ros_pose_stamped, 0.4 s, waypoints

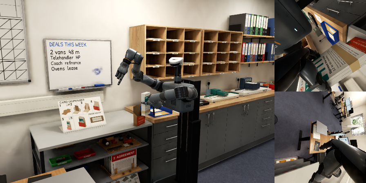R 639 11 1392, 19 -48 -86, 68 69 -24, 70, tips 17 -13 122, 29 104 124, 6 44 75, -13 40 66. L 284 -158 1141, 34 -94 -7, 94 34 0, 96, tips 17 8 123, 29 -107 123, 6 -104 125, -18 -105 122. Base. Camera 1351 1486 1614, -50 -85 -19, -86 51 0
right_pose: {position: {x: 0.6385, y: 0.0112, z: 1.3919}, orientation: {x: 0.337, y: 0.902, z: -0.201, w: 0.179}}
right_gripper: {position: 0.0702}
right_thumb: {thumb_x: 0.0169, thumb_y: -0.0128, thumb_z: 0.1219}
right_index: {index_x: 0.0288, index_y: 0.1037, index_z: 0.1243}
right_middle: {middle_x: 0.0056, middle_y: 0.0442, middle_z: 0.0746}
right_ring: {ring_x: -0.0131, ring_y: 0.0403, ring_z: 0.0664}
left_pose: {position: {x: 0.2838, y: -0.1577, z: 1.1410}, orientation: {x: 0.422, y: 0.597, z: -0.391, w: 0.559}}
left_gripper: {position: 0.0960}
left_thumb: {thumb_x: 0.0172, thumb_y: 0.0084, thumb_z: 0.1225}
left_index: {index_x: 0.0292, index_y: -0.1072, index_z: 0.1228}
left_middle: {middle_x: 0.0056, middle_y: -0.1043, middle_z: 0.1252}
left_ring: {ring_x: -0.0178, ring_y: -0.1046, ring_z: 0.1220}
base: {forward: 0.0000, left: 0.0000, turn_left: 0.000}

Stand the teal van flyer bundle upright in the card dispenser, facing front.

right_pose: {position: {x: 0.6391, y: 0.0094, z: 1.3916}, orientation: {x: 0.337, y: 0.903, z: -0.201, w: 0.178}}
right_gripper: {position: 0.0701}
right_thumb: {thumb_x: 0.0173, thumb_y: -0.0128, thumb_z: 0.1224}
right_index: {index_x: 0.0291, index_y: 0.1056, index_z: 0.1242}
right_middle: {middle_x: 0.0056, middle_y: 0.0439, middle_z: 0.0750}
right_ring: {ring_x: -0.0132, ring_y: 0.0397, ring_z: 0.0669}
left_pose: {position: {x: 0.2689, y: -0.2482, z: 1.1555}, orientation: {x: 0.434, y: 0.578, z: -0.414, w: 0.553}}
left_gripper: {position: 0.0830}
left_thumb: {thumb_x: 0.0157, thumb_y: -0.0196, thumb_z: 0.1245}
left_index: {index_x: 0.0282, index_y: -0.0772, index_z: 0.1278}
left_middle: {middle_x: 0.0056, middle_y: -0.0938, middle_z: 0.1260}
left_ring: {ring_x: -0.0188, ring_y: -0.0956, ring_z: 0.1239}
